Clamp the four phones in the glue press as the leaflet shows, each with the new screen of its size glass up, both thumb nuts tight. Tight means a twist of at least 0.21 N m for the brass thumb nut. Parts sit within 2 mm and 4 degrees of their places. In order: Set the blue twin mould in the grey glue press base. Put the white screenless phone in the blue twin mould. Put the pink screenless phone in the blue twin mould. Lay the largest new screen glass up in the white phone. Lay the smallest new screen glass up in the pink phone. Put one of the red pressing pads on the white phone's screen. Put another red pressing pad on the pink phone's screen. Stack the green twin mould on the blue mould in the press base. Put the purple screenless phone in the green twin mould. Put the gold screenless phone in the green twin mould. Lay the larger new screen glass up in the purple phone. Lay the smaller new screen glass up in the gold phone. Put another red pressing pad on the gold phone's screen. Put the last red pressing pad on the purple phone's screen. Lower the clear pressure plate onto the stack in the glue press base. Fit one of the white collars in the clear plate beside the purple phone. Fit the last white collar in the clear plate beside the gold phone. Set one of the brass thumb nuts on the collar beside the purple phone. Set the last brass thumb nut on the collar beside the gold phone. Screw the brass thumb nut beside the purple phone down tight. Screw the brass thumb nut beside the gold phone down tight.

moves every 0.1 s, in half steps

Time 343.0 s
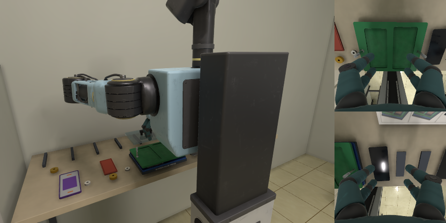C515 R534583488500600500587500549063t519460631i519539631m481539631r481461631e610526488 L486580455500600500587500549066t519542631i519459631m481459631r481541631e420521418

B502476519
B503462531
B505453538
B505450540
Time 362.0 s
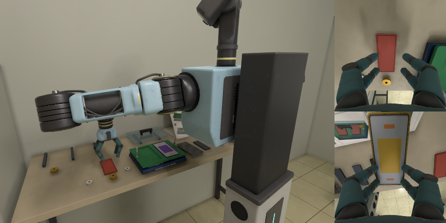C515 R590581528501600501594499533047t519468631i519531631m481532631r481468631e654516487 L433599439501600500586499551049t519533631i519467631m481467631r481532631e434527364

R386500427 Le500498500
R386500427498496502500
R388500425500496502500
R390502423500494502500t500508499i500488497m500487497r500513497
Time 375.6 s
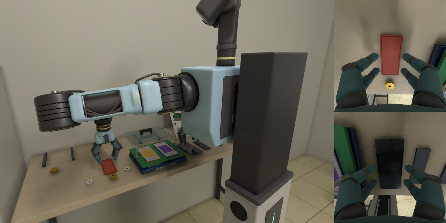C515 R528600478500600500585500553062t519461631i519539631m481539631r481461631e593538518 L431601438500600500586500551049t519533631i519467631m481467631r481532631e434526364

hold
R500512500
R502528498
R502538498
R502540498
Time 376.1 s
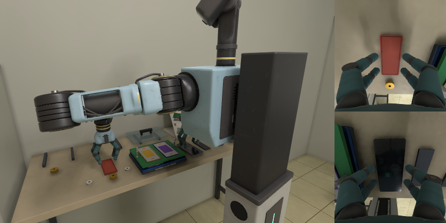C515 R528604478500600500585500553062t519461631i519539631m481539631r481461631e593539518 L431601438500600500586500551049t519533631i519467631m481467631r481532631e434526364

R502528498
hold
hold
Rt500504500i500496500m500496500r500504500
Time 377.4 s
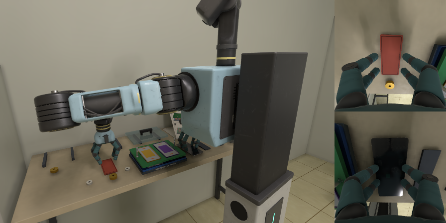C515 R528607478500600500585500553047t519468631i519532631m481532631r481469631e593541517 L431601438500600500586500551049t519533631i519467631m481467631r481532631e434526364

Rt500505499i500493499m500493499r500507499
Rt500508498i500488498m500488498r500512498
Rt500510498i500485497m500485497r500515497
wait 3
R502500500
hold
hold
R502478498
R498456496
R488426492
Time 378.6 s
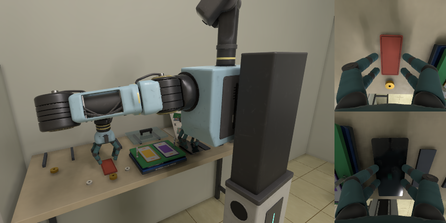C515 R528604478500600500585500553047t519468631i519532631m481532631r481469631e592540518 L431601438500600500586500551049t519533631i519467631m481467631r481532631e434526364

R478408481
R463400473500502500500
R449402465
R433412454500504498500
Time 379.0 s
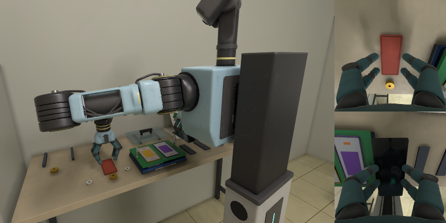C515 R520586473500600500585500552047t519469631i519532631m481532631r481469631e584534518 L431601438500600500586500551049t519533631i519467631m481467631r481532631e434526364

R423424448
R414446440500504500500
R410472438
R413510442498504502500
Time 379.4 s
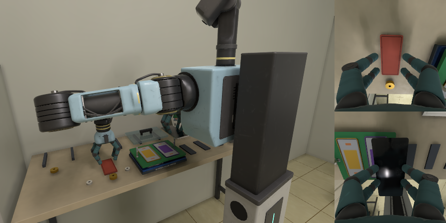C515 R507577465501600501586499551047t519469631i519532631m481532631r481469631e565530513 L431601438500600500586500551049t519533631i519467631m481467631r481532631e434526364

R427542450
R453560467500502502500
R476560481
R494542494
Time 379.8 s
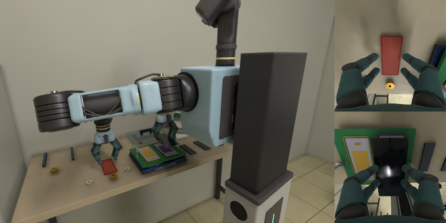C515 R496587458502600501587498549047t519469631i519532631m481532631r481469631e555533507 L431601438500600500586500551049t519533631i519467631m481467631r481532631e434526364

hold
hold
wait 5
R504498500
hold
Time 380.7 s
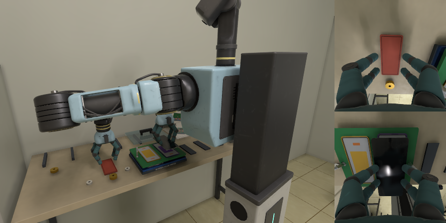C515 R497588458501600500587499549047t519469631i519532631m481532631r481469631e555535506 L431601438500600500586500551049t519533631i519467631m481467631r481532631e434526364

hold
hold
R502520508500500502500
R502538514500502504500
R500550518498502506500
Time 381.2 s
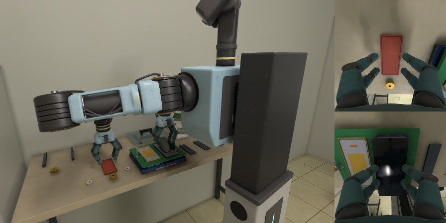C515 R496592459499600500587500549047t519469631i519532631m481532631r481469631e556536507 L431601438500600500586500551049t519533631i519467631m481467631r481532631e434526364

R502548516500500508500
R502534508500500506500
R504518502
R504506498
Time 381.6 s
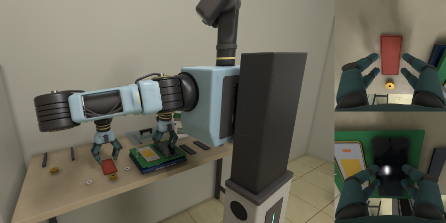C515 R496598461497600500587503549047t519469631i519532631m481532631r481469631e558539508 L431601438500600500586500551049t519533631i519467631m481467631r481532631e434526364

R504502494498500500500
R504502496
R504502498498500500500
R506500502
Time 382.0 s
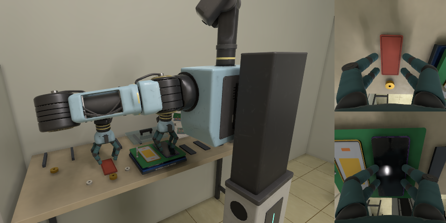C515 R496598460497600499587503549047t519468631i519532631m481532631r481469631e559539508 L431601438500600500586500551049t519533631i519467631m481467631r481532631e434526364

R508500504500500498500
R506502502502500496500
R502502502504500494500
hold
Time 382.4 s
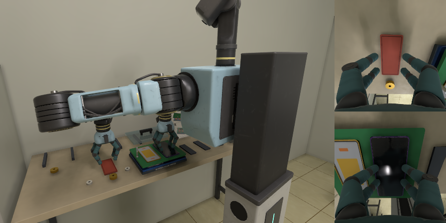C515 R497598461500600499587501549047t518468631i519532631m481532631r481468631e558539507 L431601438500600500586500551049t519533631i519467631m481467631r481532631e434526364

R500502500
hold
hold
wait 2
R502498500
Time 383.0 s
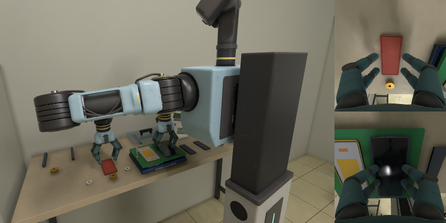C515 R497598461501600500587499549047t519468631i519532631m481532631r481468631e557539507 L431601438500600500586500551049t519533631i519467631m481467631r481532631e434526364

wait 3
Rt500509499i500487498m500487498r500513498
R502500498t500508499i500489498m500489498r500512498
R500502498t500507499i500490498r500511498
Rt500503499i500494499m500494499r500505499
R502500500t500498500i500501500m500501500r500498500
Rt500495500i500504500m500504500r500495500
Rt500494500i500505500m500505500r500494500
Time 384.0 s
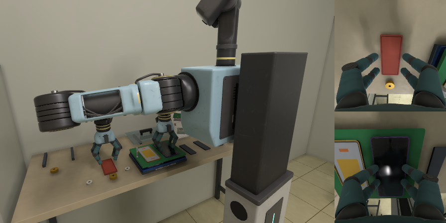C515 R496598461500600500587500549048t519468631i519532631m481532631r481468631e557539507 L431601438500600500586500551049t519533631i519467631m481467631r481532631e434526364

Rt500495500m500506500r500494500
Rt500498500i500502500
Rm500503500r500499500
Rm500501500
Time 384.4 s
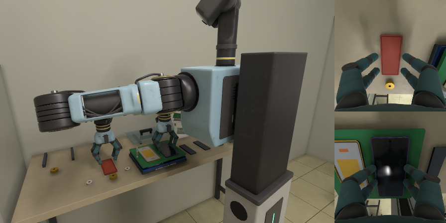C515 R496598461500600500587499549057t518463631i519536631m481538631r481463631e557539507 L431601438500600500586500551049t519533631i519467631m481467631r481532631e434526364

Rm500499500
R502496500
R502492500
R504478500
R506450502
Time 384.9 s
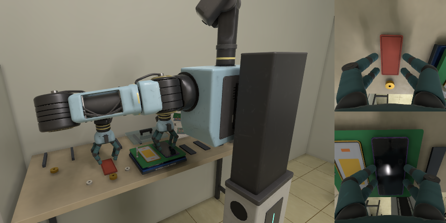C515 R496596461500600500587500549057t518463631i519536631m481537631r481463631e557538507 L431601438500600500586500551049t519533631i519467631m481467631r481532631e434526364

R514426512i500501500m500501500
R531410535
R552418559
R572444582i500501500
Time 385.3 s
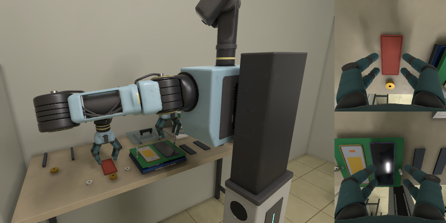C515 R502582467500600500587500549058t519463631i519537631m481538631r481463631e562532511 L431601438500600500586500551049t519533631i519467631m481467631r481532631e434526364

R586476594
R593500600
R597514599
R602520595
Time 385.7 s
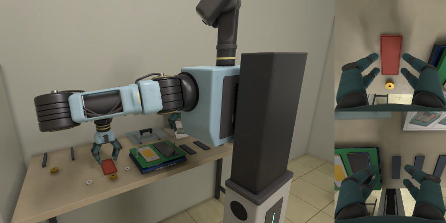C515 R517582484499600500587501549058t518463631i519537631m481538631r481463631e583530519 L431601438500600500586500551049t519533631i519467631m481467631r481532631e434526364

R606524591
R610526585
R614528579
R618532571
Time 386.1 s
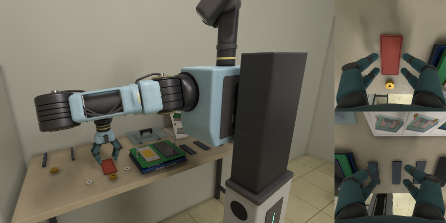C515 R534586497499600500587501549058t518463631i519537631m481538631r481463631e608530519 L431601438500600500586500551049t519533631i519467631m481467631r481532631e434526364

R620532563
R625534553
R627532543
R631532533
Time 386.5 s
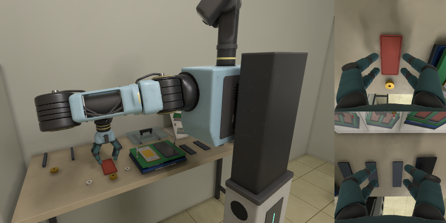C515 R558592508499600500587500549058t518463631i519537631m481538631r481463631e631527510 L431601438500600500586500551049t519533631i519467631m481467631r481532631e434526364

R631532525
R632532517500498498500
R622530511
R604524507
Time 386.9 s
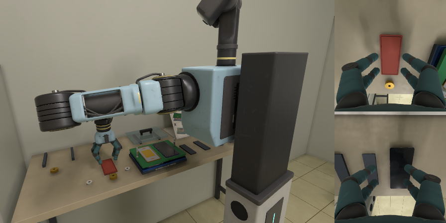C515 R580598511500600500587500550058t518463631i519537631m481538631r481463631e649520494 L431601438500600500586500551049t519533631i519467631m481467631r481532631e434526364

R576518504
R544510503
R518504500
hold
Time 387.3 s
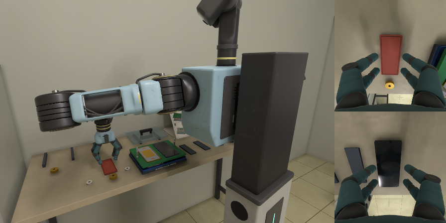C515 R587600512500600500587500550058t518463631i519537631m481538631r481463631e654516487 L431601438500600500586500551049t519533631i519467631m481467631r481532631e434527364

hold
hold
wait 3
R498498498
hold
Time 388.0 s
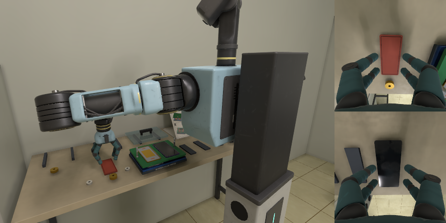C515 R587600512500600500587500550058t518463631i519537631m481538631r481463631e654516487 L431601438500600500586500551049t519533631i519467631m481467631r481532631e434526364

hold
hold
R500510498
R498522498
R496530498
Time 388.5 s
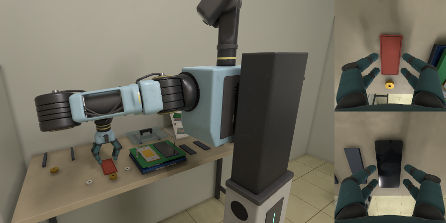C515 R587601512500600500587500550058t518463631i519537631m481538631r481463631e653517488 L431601438500600500586500551049t519533631i519467631m481467631r481532631e434526364

R498530498
R500528498
R500524498
R500516498
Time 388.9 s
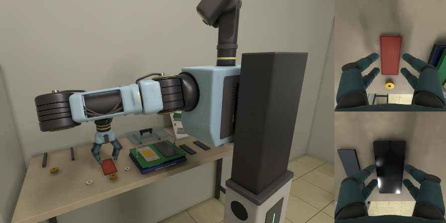C515 R586606512500600500587500550058t518463631i519537631m481538631r481463631e652518490 L431601438500600500586500551049t519533631i519467631m481467631r481532631e434526364

hold
hold
Rt500505500i500495500m500495500r500505500
hold
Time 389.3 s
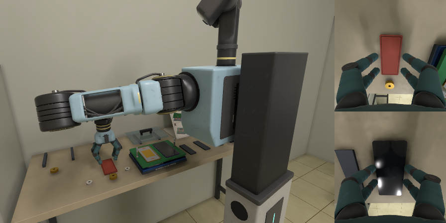C515 R586607512500600500587500550057t519463631i519537631m481537631r481463631e651518490 L431601438500600500586500551049t519533631i519467631m481467631r481532631e434526364

Rt501500500r500501500
Rt500502500r500503500
Rt500506499i500492499m500491499r500509499
Rt500509499i500488498m500488498r500513498
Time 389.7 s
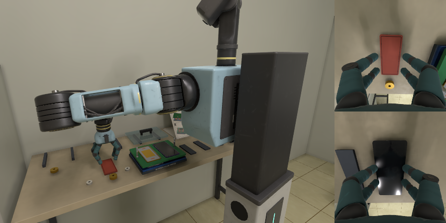C515 R586607512500600500587500550047t519468631i519532631m481532631r481468631e651518490 L431601438500600500586500551049t519533631i519467631m481467631r481532631e434526364

Rt500510499i500486498m500486498r500514498
Rt500509499i500487498m500487498r500514498
hold
R502500500m500487497
R502500500
Ri500486497
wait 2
R486484496
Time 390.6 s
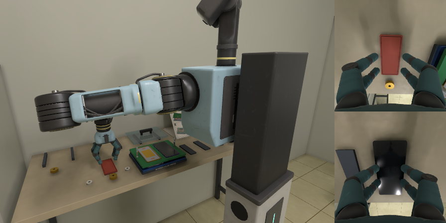C515 R586607512500600500587500550044t519470631i519530631m481530631r481470631e651518490 L431601438500600500586500551049t519533631i519467631m481467631r481532631e434527364

R468470491
R436458482
R411456478
R391456471
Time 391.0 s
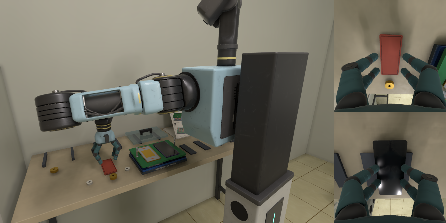C515 R575600509501600500587500550044t519470631i519530631m481530631r481470631e648521495 L431601438500600500586500551049t519533631i519467631m481467631r481532631e434527364

R385460467e416536582
R383460463e404534580
R383460461e394528575
R385460457500502502500e382526565
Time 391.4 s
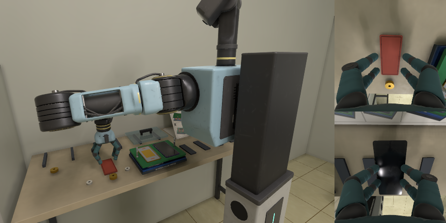C515 R554593503501600500587499550044t519470631i519530631m481530631r481470631e632527509 L431601438500600500586500551049t519533631i519467631m481467631r481532631e434526364

R385462453e376518557
R387462449
R389462445
R391462441
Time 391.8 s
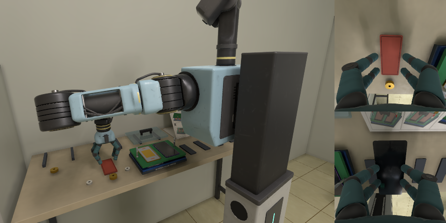C515 R534587495501600500587499549044t519470631i519530631m481530631r481470631e609530518 L431601438500600500586500551049t519533631i519467631m481467631r481532631e434526364

R394462437
R398462433
R400464427
R402472423
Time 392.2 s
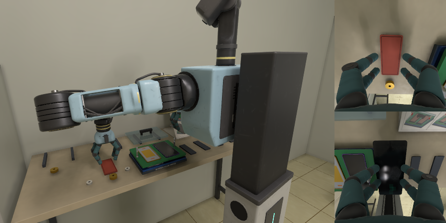C515 R515581483501600500587499549044t519470631i519530631m481530631r481470631e585531519 L431601438500600500586500551049t519533631i519467631m481467631r481532631e434526364

R402480419
R404492415
R406502414
R410514412
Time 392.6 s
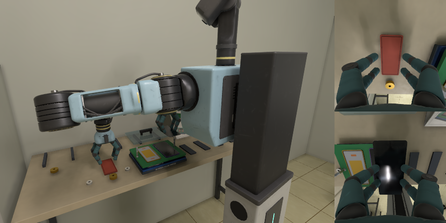C515 R500579470501600500587499549044t519470631i519530631m481530631r481470631e563530512 L431601438500600500586500551049t519533631i519467631m481467631r481532631e434526364

R412524412
R416534414
R422538418
R436536430
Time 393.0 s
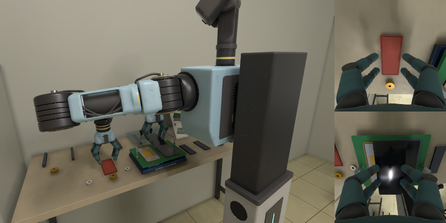C515 R483585453502600500587498549044t519470631i519530631m481530631r481470631e546532500 L431601438500600500586500551049t519533631i519467631m481467631r481532631e434526364

R451528445
R473518467
hold
hold
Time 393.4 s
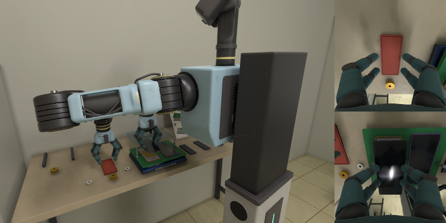C515 R478588448501600500587499549044t519470631i519530631m481530631r481470631e540533492 L431601438500600500586500551049t519533631i519467631m481467631r481532631e434526364

R502500502
hold
R502502500
R498518504500500498500
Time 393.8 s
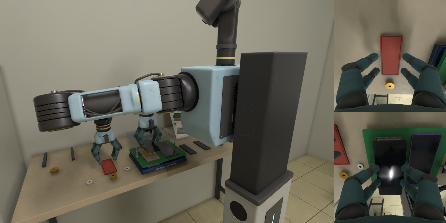C515 R478589448500600500587500549044t519470631i519530631m481530631r481470631e540533492 L431601438500600500586500551049t519533631i519467631m481467631r481532631e434526364

R496538508500500496500
R496548508500500494500
R500548504500500494500
R500532502
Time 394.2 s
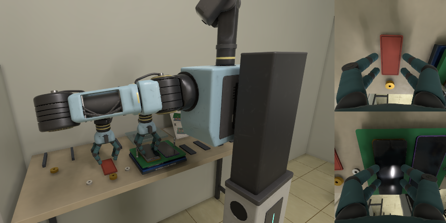C515 R477597449504600500587496549044t519470631i519530631m481530631r481470631e540536490 L431601438500600500586500551049t519533631i519467631m481467631r481532631e434526364

R502518500
R500506502
R500502504 L504500498
R500502504502500502500 L504514498500502500500
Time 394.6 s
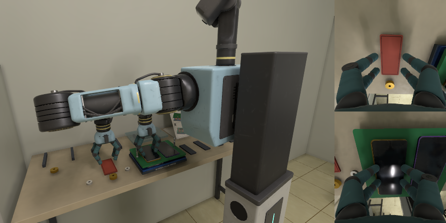C515 R477598449504600500587496549044t519470631i519530631m481530631r481470631e539537489 L431601438500600500586500551049t519533631i519467631m481467631r481532631e434526364

L504528498498504500500
R498500500502500502500 L504538498
R496500498 L502536500t500495500i500505500m500505500r500495500
R498502498498500504500 L502524500
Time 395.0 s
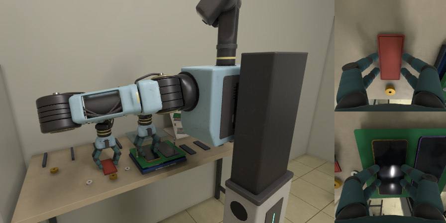C515 R476598449503600501587497549044t519470631i519530631m481530631r481470631e539537489 L432607438500600499587500550048t519532631i519468631m481468631r481532631e433528366

R502502500498500506500 L502512498t500495500i500505500m500505500r500495500
R504502500498500506500 Lt500495500i500505500m500505500r500495500
R506502500 Lt500495500i500505500m500505500r500495500
Lt500495500i500505500m500505500r500495500
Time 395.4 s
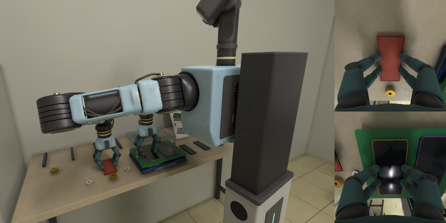C515 R476598449500600500587500549044t519470631i519530631m481530631r481471631e540537491 L432608438500600500587500550037t519526631i519474631m481474631r481526631e433528366

L502500500t500498500i500505500m500505500r500495500
Lt500500499i500505500m500501500r500499500
R502500500 Lt500497499i500505499m500505499r500495499
Lt500493498i500510497m500510497r500489497
Lt500490498i500514496m500514496r500485496
hold
Ri500486497r500513497
Rt500505499i500490498m500491498r500509498
Rt500499500i500498500m500498500r500501500
Rt500496500i500503500m500503500r500496500
Rt500495500i500505500m500504500r500495500
Rm500505500r500494500
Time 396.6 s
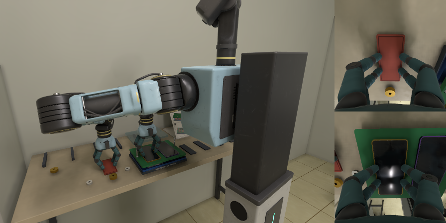C515 R476598449500600500587500549048t519468631i519532631m481532631r481470631e540537491 L432608438500600500587500550036t519526631i519474631m481474631r481526631e433528366

Ri500504500m500503500r500494500
Ri500501500r500493500
Rr500493500
hold
